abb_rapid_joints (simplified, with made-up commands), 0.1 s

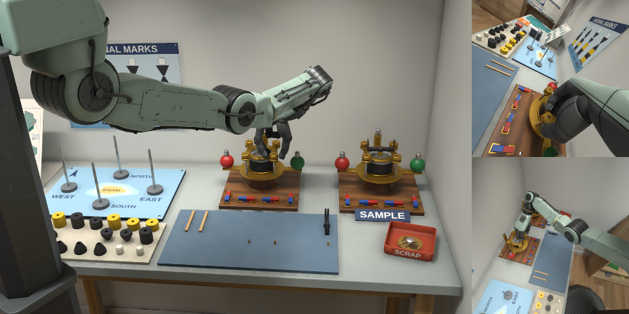R joints 2 60 31 36 -100 -102, 744 89 146, 0 1 -100, -23 97 0, 30, tips 19 32 149, 30 81 150, 9 81 150, -13 49 79. Torso joints 666. Base. Camera -397 -781 878, 66 59 -46, 64 -76 -6
MoveAbsJ [2.2,59.8,30.8,36.3,-99.8,-102.2], v10, fine, tool0;
g_MoveTo 30.0;
Set_thumb [18.9,31.6,148.9];
Set_index [30.4,80.8,149.6];
Set_middle [8.7,80.6,150.2];
Set_ring [-13.4,48.9,79.2];
Set_torso [666.0];
Set_base [0.0,0.0,0.0];

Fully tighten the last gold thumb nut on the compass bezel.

MoveAbsJ [2.2,59.7,31.1,36.3,-99.8,-102.2], v20, fine, tool0;
g_MoveTo 29.9;
Set_thumb [18.3,30.9,149.2];
Set_index [30.3,80.7,149.6];
Set_middle [7.7,80.7,150.2];
Set_ring [-13.4,48.9,79.3];
Set_base [0.1,0.0,0.0];
